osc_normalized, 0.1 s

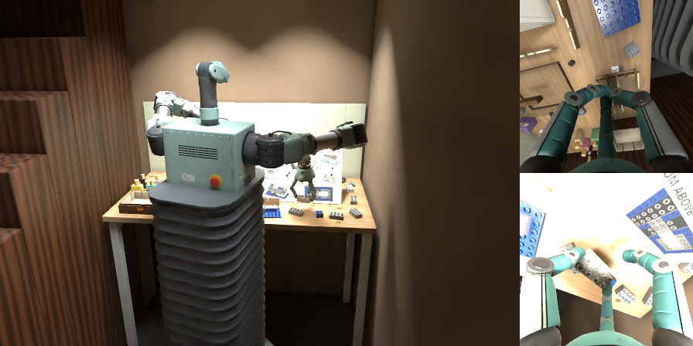R 495 -222 79, 18 -3 -98, 37 -92 9, 65, tips 0 -43 147, 31 17 146, -37 23 147. L 383 139 169, 0 0 -100, -85 -53 0, 0, tips 0 6 146, 7 -5 147, -7 -5 146. Base. Camera -1163 -662 810, 87 35 -34, 37 -93 -1

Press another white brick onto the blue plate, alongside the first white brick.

[-0.087, 0.140, -0.001, 0.000, -0.002, 0.105, 0.29, 0.000, 0.000, 0.000, 0.000, 0.000, 0.000, 0.000, 0.000, 0.000, 0.000, 0.000, 0.000, 0.000, 0.000, 0.000, 1.00, 0.000, 0.000, 0.000, 0.000, 0.000, 0.000, 0.000, 0.000, 0.000, 0.000, 0.000, 0.000]
